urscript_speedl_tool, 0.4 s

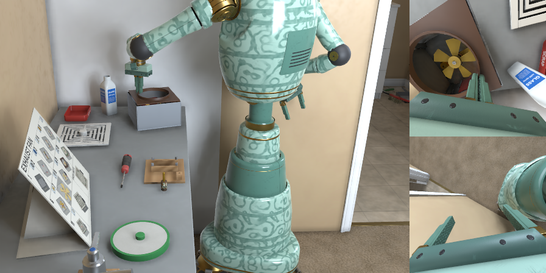R 440 780 2027, 35 94 -7, -70 21 -68, 110. L -279 666 1961, 0 100 1, -95 -1 32, 3. Base. Camera 1579, 1 41 91, 100 -2 0

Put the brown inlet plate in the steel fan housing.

speedl(in_tool([0.000, 0.000, 0.000, 0.00, 0.00, 0.00]), a=5) # right
rq_move(0) # right
speedl(in_tool([0.002, 0.003, 0.024, 0.01, 0.00, 0.00]), a=5) # left
rq_move(255) # left
set_base([0.000, 0.000, 0.000])
